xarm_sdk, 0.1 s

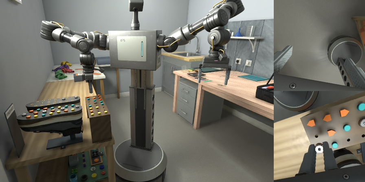R 376 -197 205, 0 0 -100, 82 57 0, 16. L 366 517 327, 0 0 -100, 0 -100 0, 110. Base. Camera 1236 421 569, -89 -31 -34, -33 95 -1
right.set_servo_cartesian([376.3, -196.7, 205.2, 179.8, 0.1, 124.6])
right.set_gripper_position(123)
left.set_servo_cartesian([366.4, 516.7, 327.3, 179.9, 0.0, 0.0])
left.set_gripper_position(850)
base.move(0.0, 0.0, 0.0)

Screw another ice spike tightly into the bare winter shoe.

right.set_servo_cartesian([401.6, -218.2, 225.1, 179.8, 0.1, 148.7])
right.set_gripper_position(2)
left.set_servo_cartesian([366.3, 516.3, 327.5, 180.0, 0.0, 0.0])
base.move(-0.1, 0.0, 0.0)
